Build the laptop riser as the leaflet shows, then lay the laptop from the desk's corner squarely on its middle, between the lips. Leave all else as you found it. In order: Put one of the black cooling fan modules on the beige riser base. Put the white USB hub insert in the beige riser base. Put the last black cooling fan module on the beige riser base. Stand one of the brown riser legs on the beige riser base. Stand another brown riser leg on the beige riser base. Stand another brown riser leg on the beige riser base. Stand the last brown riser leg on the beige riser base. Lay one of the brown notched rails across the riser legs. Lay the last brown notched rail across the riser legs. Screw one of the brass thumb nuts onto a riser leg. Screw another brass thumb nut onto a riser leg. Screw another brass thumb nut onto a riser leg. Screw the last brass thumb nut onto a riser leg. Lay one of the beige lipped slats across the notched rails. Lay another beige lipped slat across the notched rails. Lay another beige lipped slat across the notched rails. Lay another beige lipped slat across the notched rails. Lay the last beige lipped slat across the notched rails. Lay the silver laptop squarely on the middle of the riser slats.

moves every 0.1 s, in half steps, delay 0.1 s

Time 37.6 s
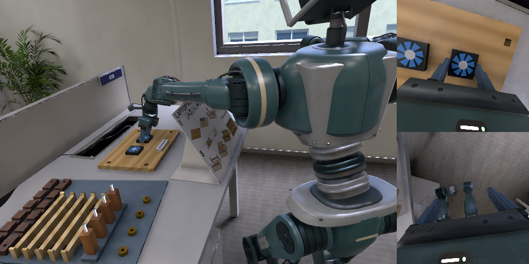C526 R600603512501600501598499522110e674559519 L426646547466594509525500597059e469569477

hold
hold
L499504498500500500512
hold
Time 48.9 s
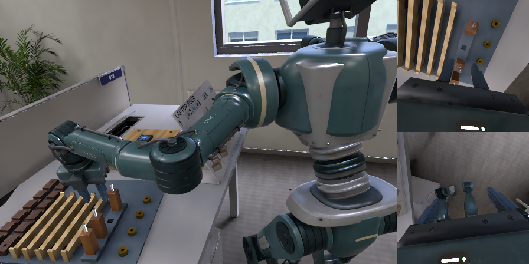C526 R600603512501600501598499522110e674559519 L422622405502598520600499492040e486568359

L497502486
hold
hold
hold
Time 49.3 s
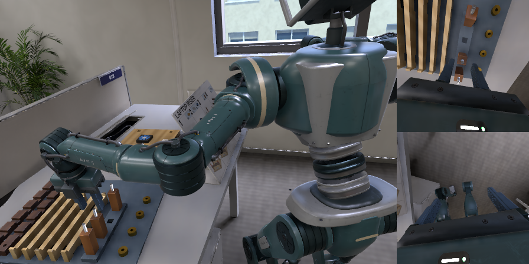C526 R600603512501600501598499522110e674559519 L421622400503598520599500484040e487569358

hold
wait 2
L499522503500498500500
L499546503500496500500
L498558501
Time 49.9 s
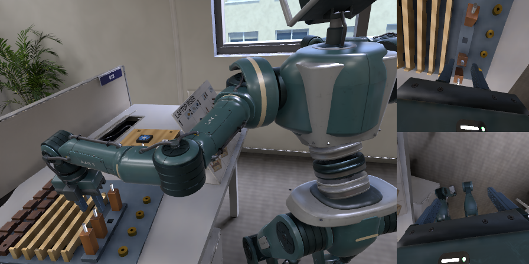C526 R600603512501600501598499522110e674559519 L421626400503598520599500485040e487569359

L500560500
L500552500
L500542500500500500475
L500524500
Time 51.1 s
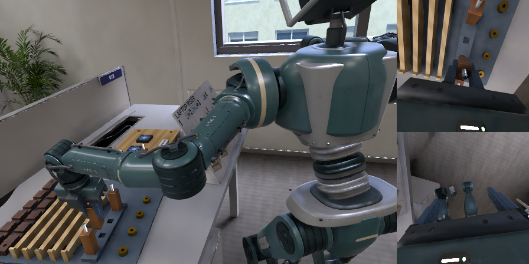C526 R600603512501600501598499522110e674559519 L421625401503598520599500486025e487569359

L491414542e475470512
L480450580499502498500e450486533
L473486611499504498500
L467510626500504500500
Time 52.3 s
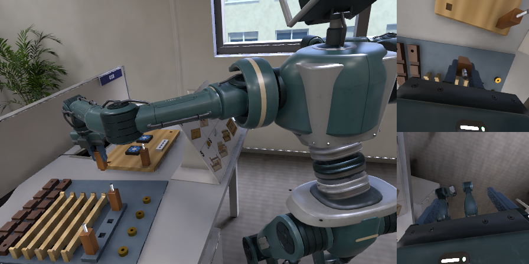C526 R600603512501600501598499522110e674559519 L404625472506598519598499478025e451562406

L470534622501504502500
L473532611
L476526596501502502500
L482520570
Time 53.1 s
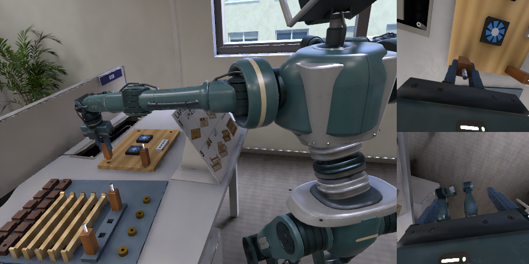C526 R600603513501600501598499522110e674559519 L397634503506598519597499475025e452566447

hold
hold
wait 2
L496510497
L493518495499498503500
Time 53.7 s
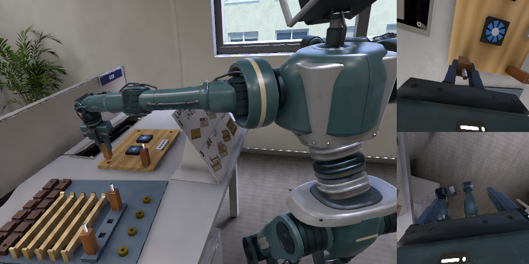C526 R600603512501600501598499522110e674559519 L397634502506598519597499475025e452566448

L496518497
L499516498
L500518500
L499520498
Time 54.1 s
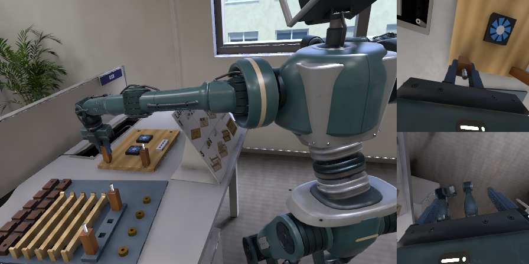C526 R600603512501600501598499522110e674559519 L396637502504598519597500476025e452568448

L500514500
hold
hold
L500502500498500501512
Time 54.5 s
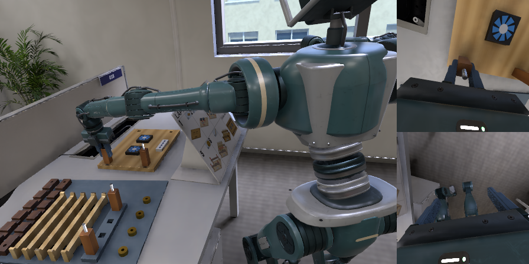C526 R601603512501600501598499522110e674559519 L396640502504598519597500476025e453569449

hold
hold
L500500500
L500498500
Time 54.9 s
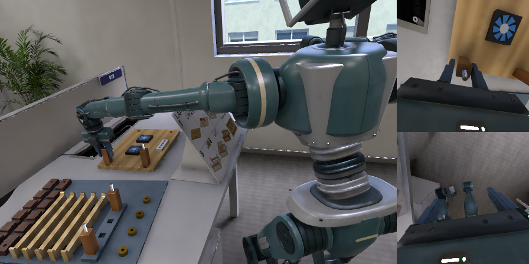C526 R600603512501600501598499522110e674559519 L396640502504598518597501476037e453569449

L500482500
L500460500e492474490
L500438500e490464487
L500424500e490462483
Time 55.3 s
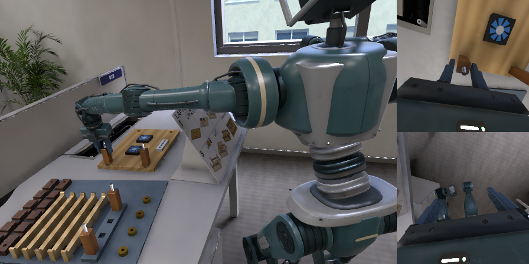C526 R600603512501600501598499522110e674559519 L396632502504598518597501476037e452564446

L499420498e496464484
L499422498
L500440500
L500460500
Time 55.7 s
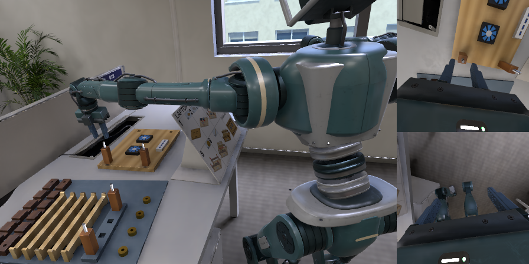C526 R600603512501600501598499522110e674559519 L396616502504598518597501476037e451557444

L500480500
hold
hold
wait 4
B504498502
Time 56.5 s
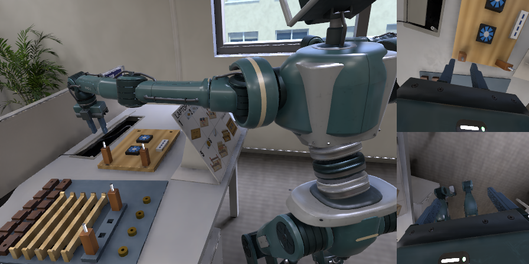C526 R600603512501600501598499522110e674559519 L396614502504598518597501476037e451557444

B514494509
L501500502 B528488517
B541482524
B548479529
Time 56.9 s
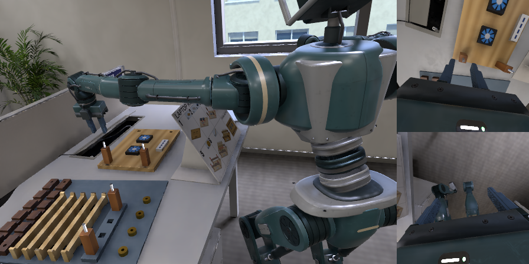C526 R599603525501600501597499526110e672559534 L395614504503598519598501480037e452557449

B550479530
B546481528
B537485522
B524490515
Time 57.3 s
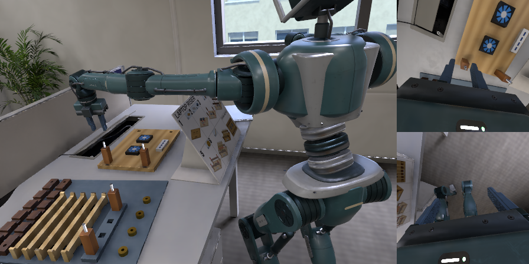C526 R594603548501600500594499534110e666559563 L392614510502598518599501489037e454557459

B510496507
B509501507
B521505516
B537508527
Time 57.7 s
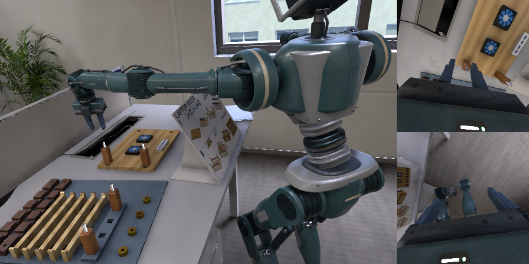C526 R589602553500600501593499537110e660559572 L389613509501598519600501492037e452557461

B547510534
B548510535
B541508530
B528505520
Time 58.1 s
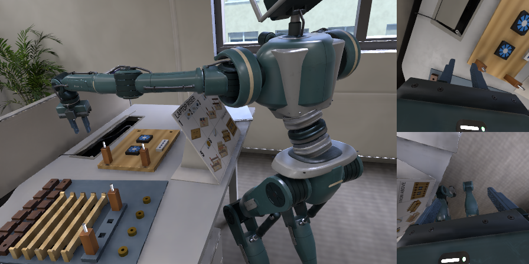C526 R568603570501600500589499546110e637559595 L373614506499598519600500502037e442557464

B512502508
hold
hold
hold
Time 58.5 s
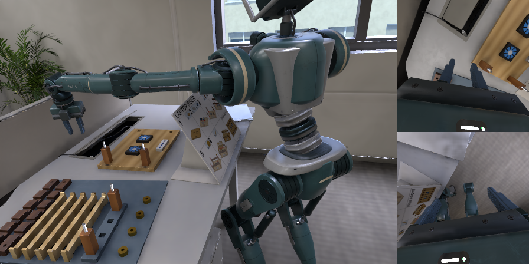C526 R565603572500600501588499548110e634559599 L371613506499598519600500503037e440557465

hold
hold
hold
L501480497
L506460490500500500503
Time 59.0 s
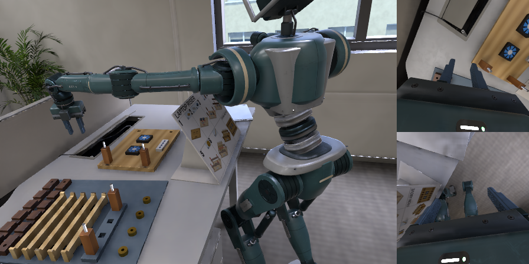C526 R565603572500600501588499548110e634559598 L371613505499598518600500503037e440556464

L525460463497502499500
L544474432496506500500
L560496410494508501500
L567514399493508499500
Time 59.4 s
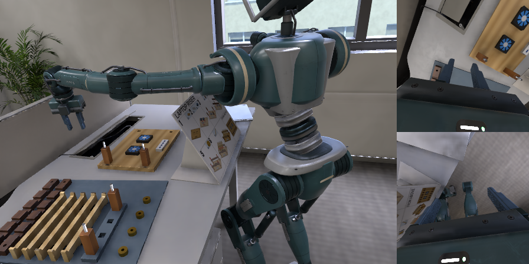C526 R565603572500600501588499548110e634559598 L377606498499599517600501501040e442555451

L570520395492508498500
L571520394492508498500
L573520393493508499500e562550410
L573520393493510499500
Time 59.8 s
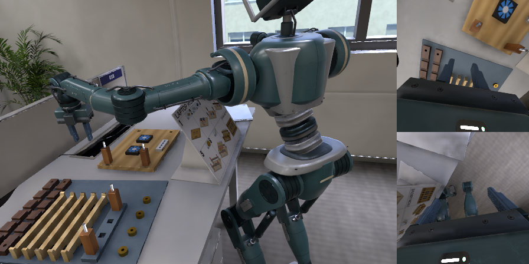C526 R565603572500600501588499548110e634559598 L392610475500599512600501495040e453563426

L572522396493510499500
L570520392490510499500
L571520394490508499500
L571518397493508499500e590498439
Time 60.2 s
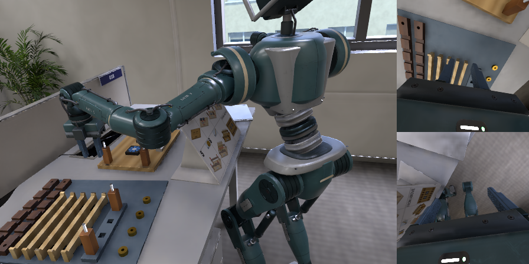C526 R565603572500600501588499548110e634559598 L409614449500600505599501488040e474573405

L564518405493508499500e583498452
L553520422495506498500e572494465
L531530453497504499500e545480477
L513534479497502499500
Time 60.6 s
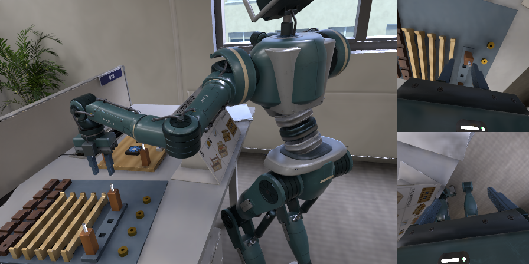C526 R565603572500600501588499548110e634559598 L421618431500600501599501483040e487573397

L503522494
hold
hold
hold
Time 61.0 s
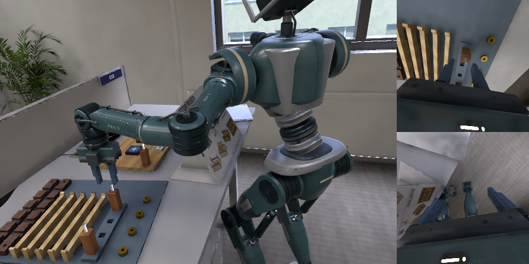C526 R565603572500600501588499548110e634559598 L423623428500600500598500482040e490571396

hold
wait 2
L507522501500496500500
L512544500500494500500
L509558500500496500500
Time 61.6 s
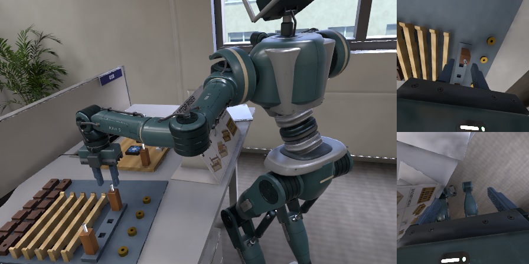C526 R565603572500600501588499548110e634559598 L424626428500600500599500484040e491571396

L504562500500498500500
L503554501e502520503
L500542500500500500475
L500524500
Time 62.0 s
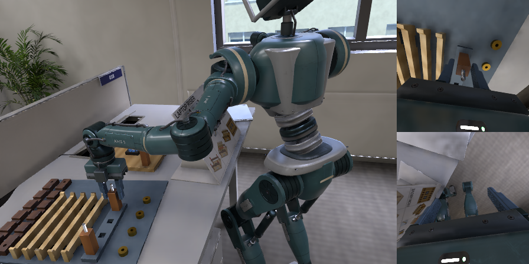C526 R565603572500600501588499548110e634559598 L425638428500600500599500485040e492574396

L500508500
hold
hold
hold
L500496500
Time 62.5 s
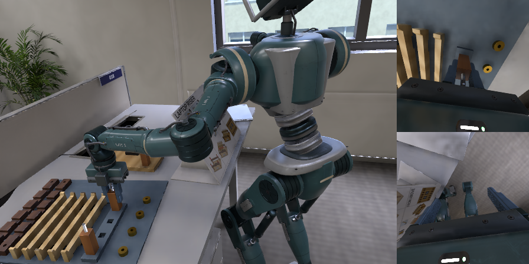C526 R565603572500600501588499548110e634559598 L425640428500600500599500485025e491575396

L501478502
L503456510
L508440535
L513430561e482490505
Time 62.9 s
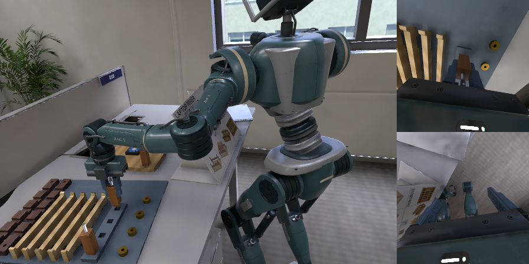C526 R565603572500600501588499548110e634559598 L426632432500600500599500485025e491572396

L519434588500502500500e471492509
L521442607e452494520
L525444614500502500500
L525444614500504500500
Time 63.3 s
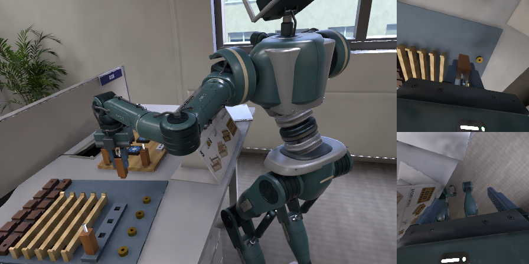C526 R565603572500600501588499548110e634559598 L430618454499600500599501484025e482571400

L525446614
L524448617502502499500e420484554
L525454619502502499500e419486564
L526464621500504500500e416480579
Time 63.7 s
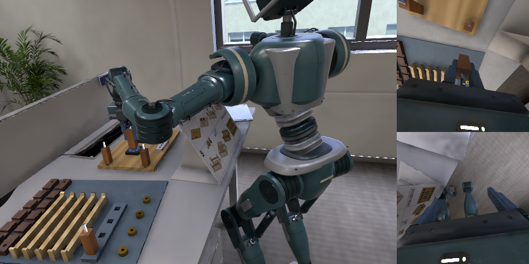C526 R565603572500600501588499548110e634559598 L436607479500600500598500482025e465567412

L527484622
L526504625502502499500
L527524622502502499500
L526538621502502499500
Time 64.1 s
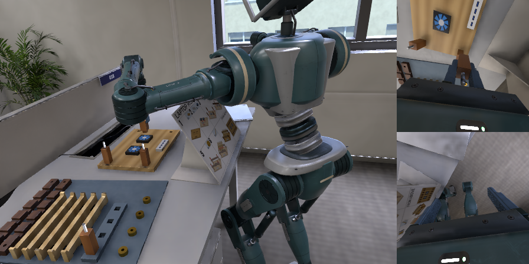C526 R565603572500600501588499548110e634559598 L443607506500600499598500480025e449560432

L526544621503504501500
L523546620
L523546620
L525546619502502499500e486494622
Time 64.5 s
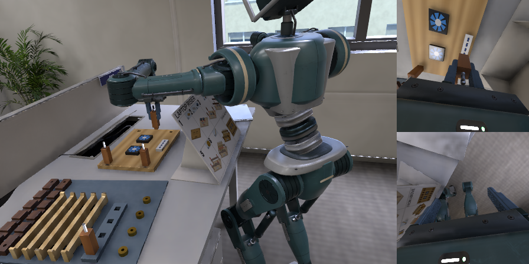C526 R565603572500600501588499548110e634559598 L448615529500600500598500478025e442558451

L525546619502504499500
L522546618
L520548606501502502500
L515546585
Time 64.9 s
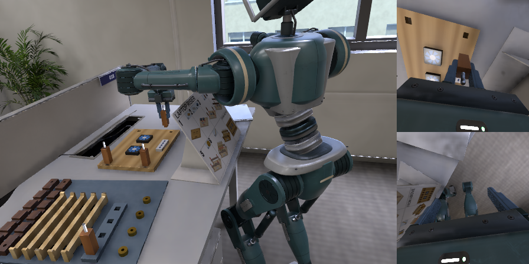C526 R565603572500600501588499548110e634559598 L455627557500600499597499476025e442559485

L508544551
L501540522
L496524505
hold
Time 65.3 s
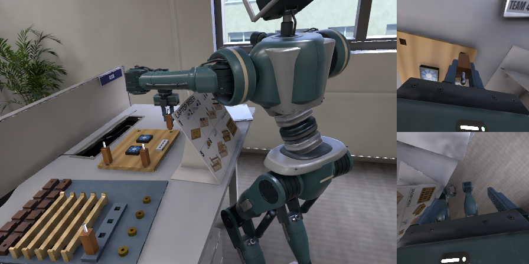C526 R565603572500600501588499548110e634559598 L456634564500600500597500476025e444563492

L497500499
hold
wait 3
L500508500
L501516502497500499500
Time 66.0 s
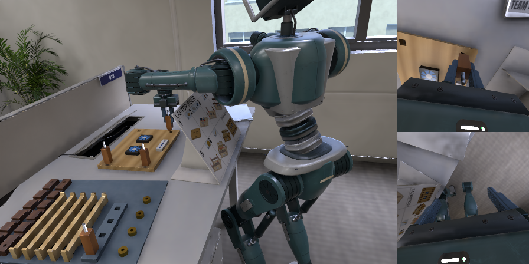C526 R565603572500600501588499548110e634559598 L456635564500600500597500476025e444563492

L501516502
L500514500
L499516498e501500506
L500520500
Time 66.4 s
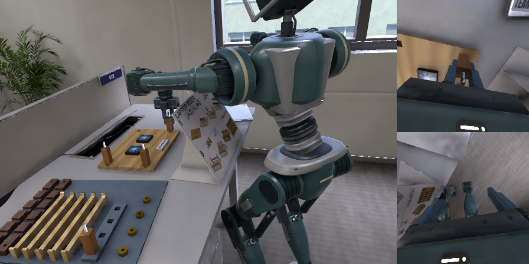C526 R565603572500600501588499548110e634559598 L456638564500600499597500476025e445565494

L500512500
hold
hold
L500508500500500500512
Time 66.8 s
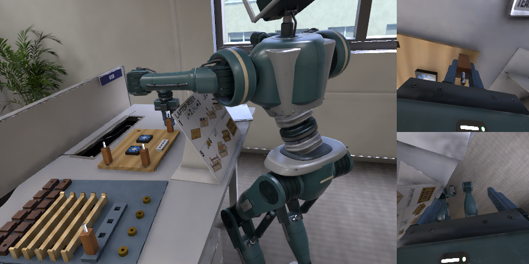C526 R565603572500600501588499548110e634559598 L456640564500600499597500476025e445564494

hold
L500506500
hold
L500494500
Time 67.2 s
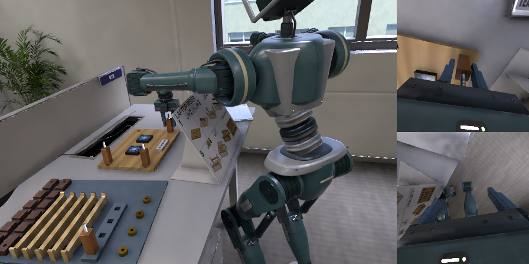C526 R565603572500600501588499548110e634559598 L456640564500600499597500476037e445565494

L500478500
L499458498500500500503
L497434486
L493422467
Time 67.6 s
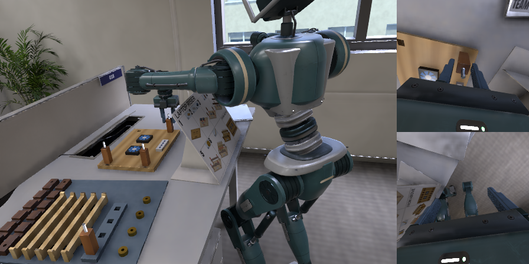C526 R565603572500600501588499548110e634559598 L455632563500600499597500476040e444561491

L485440433502500499500
L480466399e481484387
L475482381504498500500e488494372
L476488378504498500500e500500365
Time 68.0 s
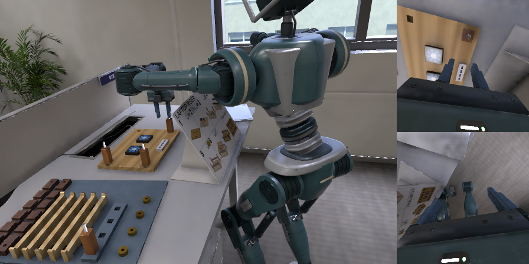C526 R565603572500600501588499548110e634559598 L451622544500600502597500476040e440558469

L475490377503498498500
L475488377
L475488377502498499500
L475488377503498498500
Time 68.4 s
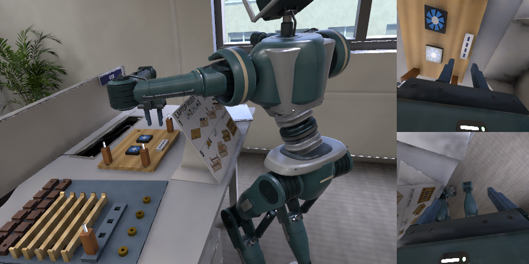C526 R565603572500600501588499548110e634559598 L446619517501600505597500478040e445560440

L476490378503498498500
L475494377502498499500
L475498377502498499500e583520399
L478500377503498498500e588520412
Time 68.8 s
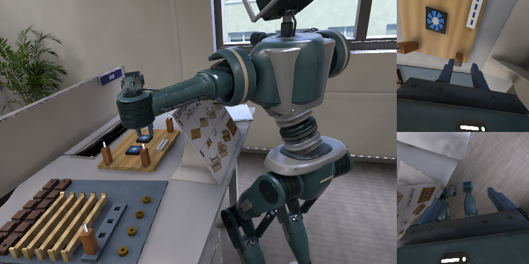C526 R565603572500600501588499548110e634559598 L440618490502600508598500479040e462564414

L478504377e589516425
L475506377502498499500e589516437
L476506378504498500500e585516451
L476506378504500500500
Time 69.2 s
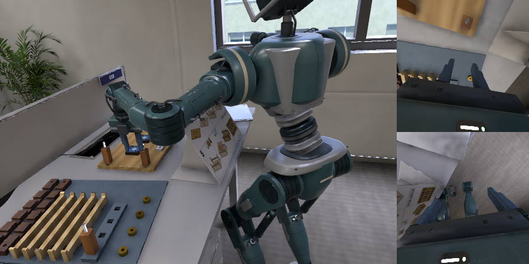C526 R565603572500600501588499548110e634559598 L435618466502599510598500480040e476567402

L476506378503500498500
L476506378502498499500e555504479
L476506378503498501500e547510485
L476506378504498500500
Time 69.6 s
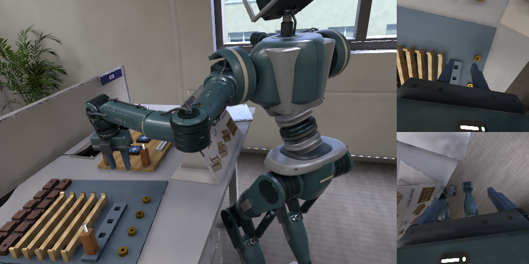C526 R565603572500600501588499548110e634559598 L430620439503599514598500481040e492568395

L476508378
L476508378503500501500
L476506378503498501500
L475506381504498500500
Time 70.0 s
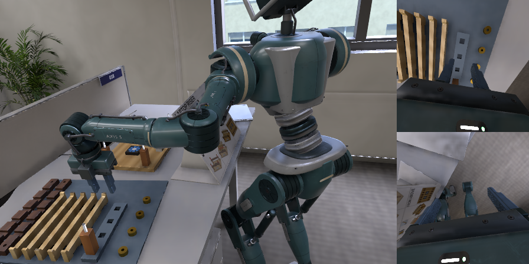C526 R565603572500600501588499548110e634559598 L424621409503598517599500483040e496568394

L477506394
L480506410502500499500
L484504434
L487502457
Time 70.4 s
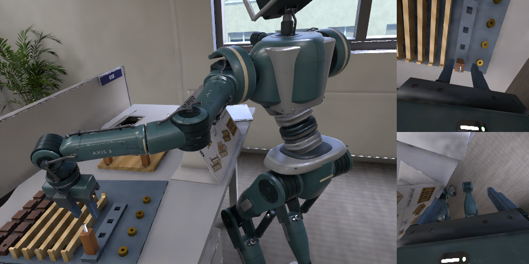C526 R565603572500600501588499548110e634559598 L419622389504598520599500483040e490567396

L493502479498500501500
hold
L498500501
hold
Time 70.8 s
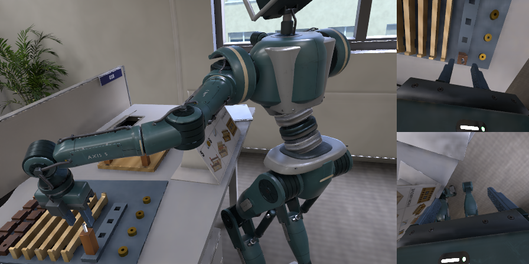C526 R565603572500600501588499548110e634559598 L419623386503598520599500483040e488567396

hold
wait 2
L499522503500498500500
L500546504500496500500
L500558504
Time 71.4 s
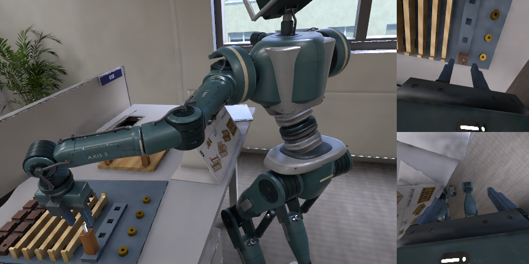C526 R565603572500600501588499548110e634559598 L419624386503598519599500484040e489568396

L501560502
L500554500
L500542500500500500475
L500522500
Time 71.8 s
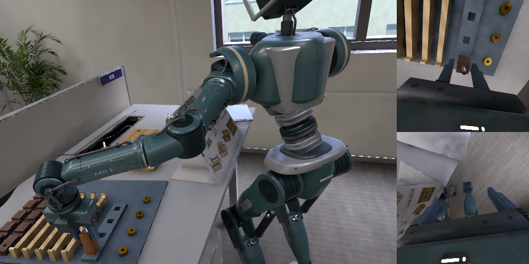C526 R565603572500600501588499548110e634559598 L419637387503598520599500485040e488574397

L500506500
hold
L498496501
L499480503
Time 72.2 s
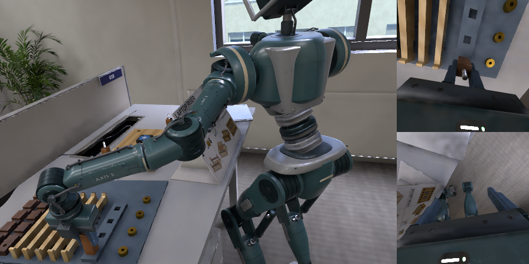C526 R565603572500600501588499548110e634559598 L419640387503598520599500485025e488575398

L500460512
L499452539
L499454572
L498466599500502500500
